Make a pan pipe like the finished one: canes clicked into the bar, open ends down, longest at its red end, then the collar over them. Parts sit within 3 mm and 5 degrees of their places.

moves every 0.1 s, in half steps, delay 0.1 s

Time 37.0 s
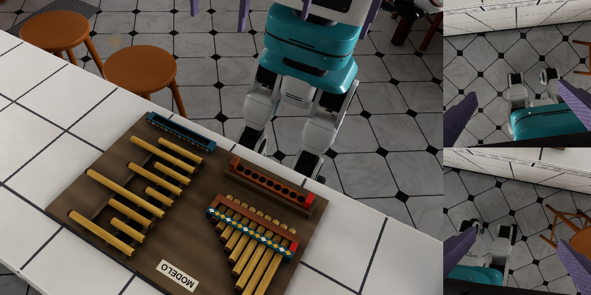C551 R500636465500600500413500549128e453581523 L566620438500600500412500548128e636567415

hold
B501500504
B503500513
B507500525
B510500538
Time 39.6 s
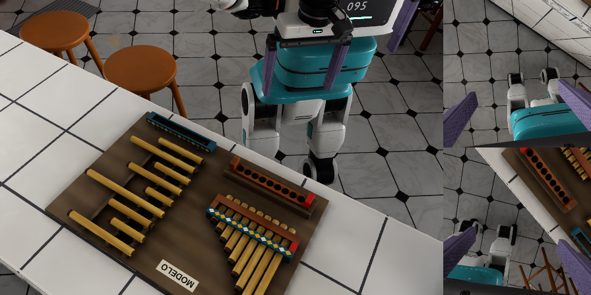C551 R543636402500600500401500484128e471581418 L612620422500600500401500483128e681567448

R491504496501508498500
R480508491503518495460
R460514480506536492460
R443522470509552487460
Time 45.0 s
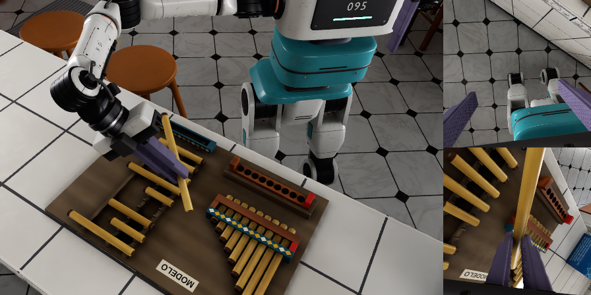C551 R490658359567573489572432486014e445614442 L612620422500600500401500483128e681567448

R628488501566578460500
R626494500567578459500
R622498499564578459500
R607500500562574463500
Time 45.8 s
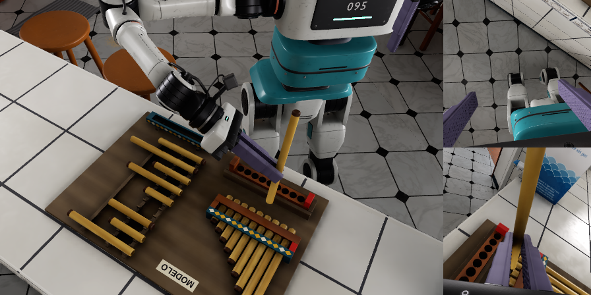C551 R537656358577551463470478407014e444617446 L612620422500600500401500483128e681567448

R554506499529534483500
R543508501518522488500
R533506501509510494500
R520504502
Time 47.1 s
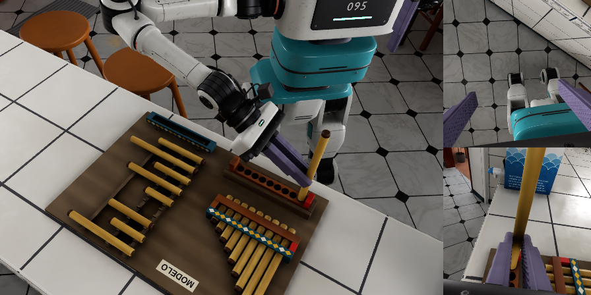C551 R550660358574550455448500414014e446614439 L612620422500600500401500483128e681567448

R500530500
R500536500
R500534500
R500530500
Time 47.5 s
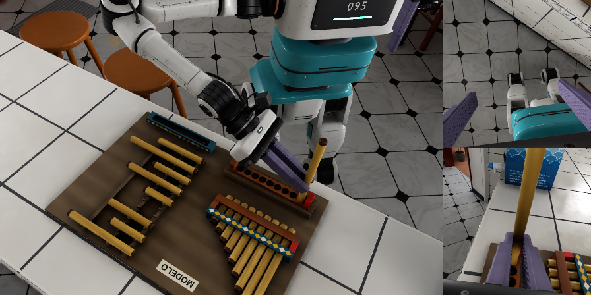C551 R550667358574550455448500414014e446615437 L612620422500600500401500483128e681567448

R499526502
R497528501
R497524501
R497512501
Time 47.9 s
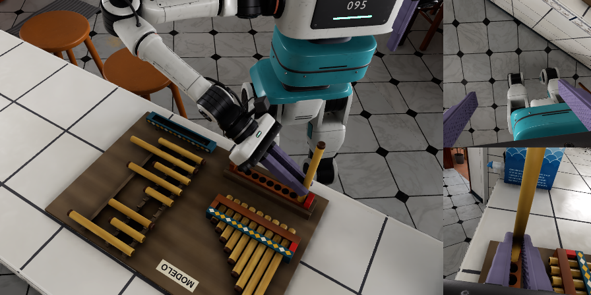C551 R550668358575548454448499414015e446615437 L612620422500600500401500483128e681567448

R497502501
R497496501
R499492502
R499492502
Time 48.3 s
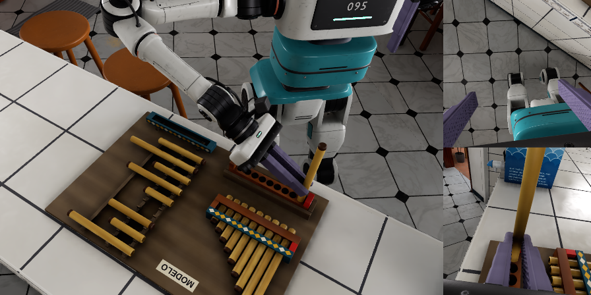C551 R550668358574550455448500414014e446615438 L612620422500600500401500483128e681567448

hold
hold
hold
R498504499
R498508499502500501510
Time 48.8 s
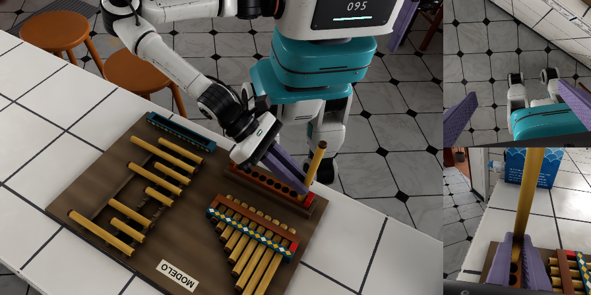C551 R550667358574550455448500414014e446615438 L612620422500600500401500483128e681567448

R499508502500500500509
R499504502
hold
hold
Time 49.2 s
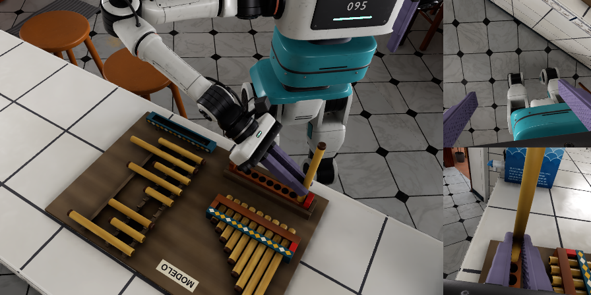C551 R550668358574550455448500414024e446615438 L612620422500600500401500483128e681567448

hold
R498498499
R492492504
R482484512
R468476519502500501500
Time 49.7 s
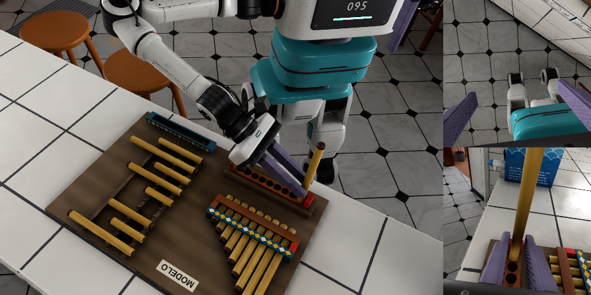C551 R549667359574550455448500414023e445616441 L612620422500600500401500483128e681567448

R451474525502500504500
R437486527506500512500
R428500531512500521500
R410510535521500534500
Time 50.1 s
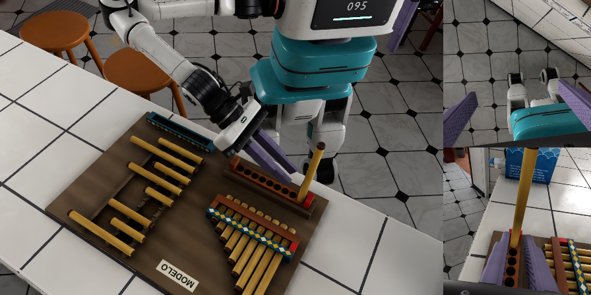C551 R537663365571556457448500415023e442620453 L612620422500600500401500483128e681567448

R390516541527500545500
R371522547531500553500
R359526554532500556500
R354526553532500556500
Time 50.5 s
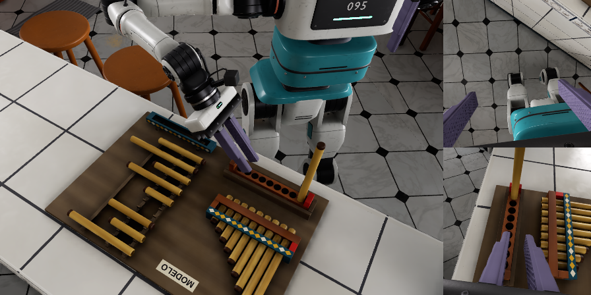C551 R512667374547583471448500415023e441622458 L612620422500600500401500483128e681567448

R356528554535500555500
R368526550535500555500
R380522544532500556500
R397518536532500556500
